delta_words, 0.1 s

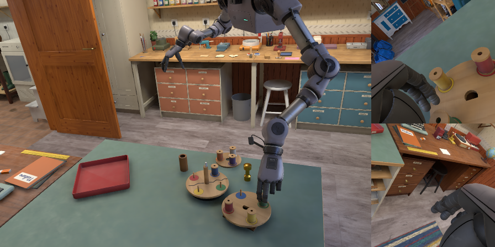R -117 487 1726, 0 100 0, -96 0 -29, 96, tips 15 -12 123, 26 105 124, 5 106 125, -16 106 122, -40 102 103. L 208 685 779, -2 100 -2, 36 2 93, 43, tips 15 -18 124, 23 -76 126, 5 -76 125, -11 -40 66, -27 -38 59. Base. Camera 763, -4 45 89, 100 9 0

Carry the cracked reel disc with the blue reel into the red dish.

R right 0 L left 6 up 39 away 8 tipaway 0 open 1t500500500i500500500m500500500r500500500l500500500 B500500500
